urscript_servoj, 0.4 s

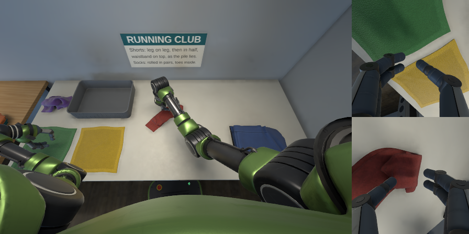R joints -26 28 73 6 -99 111, 589 -45 866, 6 -56 -83, 9 -82 56, 49, tips 0 -34 146, 12 32 147, -12 31 147. L joints 59 27 85 44 -115 95, 407 635 928, 0 0 -100, 72 -69 0, 20, tips 0 19 145, 12 -18 147, -12 -18 147. Torso joints 631. Base. Camera 99 -4 1619, 48 -6 -88, -11 -99 0
servoj([-0.4480, 0.4965, 1.2720, 0.0995, -1.7305, 1.9325]) # right
rq_move(156) # right
set_thumb([0.000, -0.034, 0.146]) # right
set_index([0.012, 0.032, 0.147]) # right
set_middle([-0.012, 0.031, 0.147]) # right
servoj([1.0369, 0.4751, 1.4904, 0.7683, -2.0120, 1.6600]) # left
rq_move(215) # left
set_thumb([0.000, 0.019, 0.145]) # left
set_index([0.012, -0.018, 0.147]) # left
set_middle([-0.012, -0.018, 0.147]) # left
set_torso([0.631])
set_base([0.000, 0.000, 0.0000])

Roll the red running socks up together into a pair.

servoj([-0.3054, 0.4455, 1.4308, 0.4165, -1.7694, 1.8758]) # right
rq_move(154) # right
set_thumb([0.000, -0.035, 0.146]) # right
set_index([0.012, 0.033, 0.147]) # right
set_middle([-0.012, 0.033, 0.147]) # right
servoj([1.0369, 0.4752, 1.4895, 0.7676, -2.0111, 1.6590]) # left
set_index([0.012, -0.017, 0.147]) # left
set_base([0.000, 0.000, -0.0001])
